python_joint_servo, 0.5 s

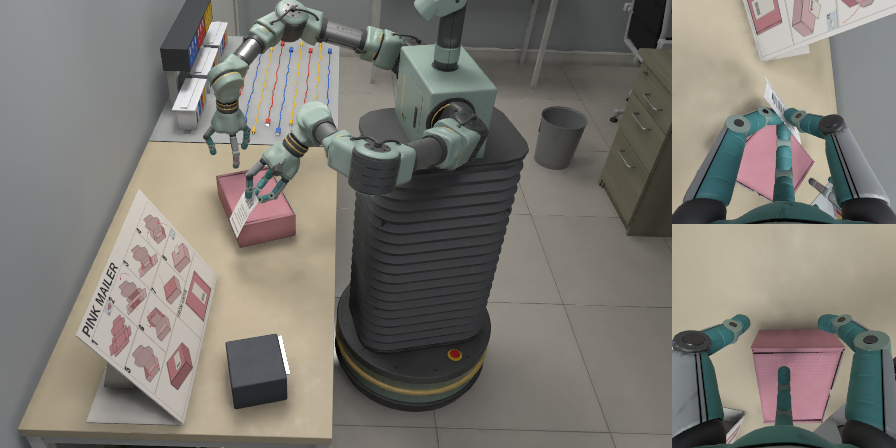R joints 110 15 -121 74 -93 89 45, 586 -110 117, 1 -7 -100, -94 34 -3, 86, tips 0 -51 147, 44 25 147, -44 26 147. L joints 109 41 -105 126 -152 98 66, 550 191 187, 66 9 -75, 74 10 66, 0, tips 0 9 146, 7 -4 144, -6 -4 145. Torso joints 296. Base. Camera 620 1412 1105, -17 -75 -64, -98 20 3
right.servo_j([1.913, 0.255, -2.104, 1.290, -1.629, 1.559, 0.782])
right.gripper.move(0.086)
right.move_thumb(0.000, -0.051, 0.147)
right.move_index(0.044, 0.025, 0.147)
right.move_middle(-0.044, 0.026, 0.147)
left.servo_j([1.910, 0.721, -1.840, 2.195, -2.650, 1.717, 1.157])
left.gripper.move(0.000)
left.move_thumb(0.000, 0.009, 0.146)
left.move_index(0.007, -0.004, 0.144)
left.move_middle(-0.006, -0.004, 0.145)
torso.move(0.296)
base.move(0.000, 0.000, 0.000)

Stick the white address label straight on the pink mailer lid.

right.servo_j([1.915, 0.256, -2.103, 1.292, -1.628, 1.560, 0.782])
right.move_thumb(0.000, -0.050, 0.147)
right.move_middle(-0.044, 0.025, 0.147)
left.servo_j([1.884, 0.305, -1.792, 1.983, -2.626, 1.856, 1.293])
left.move_thumb(0.000, 0.001, 0.142)
left.move_index(-0.001, 0.001, 0.139)
left.move_middle(0.002, 0.001, 0.140)
torso.move(0.295)
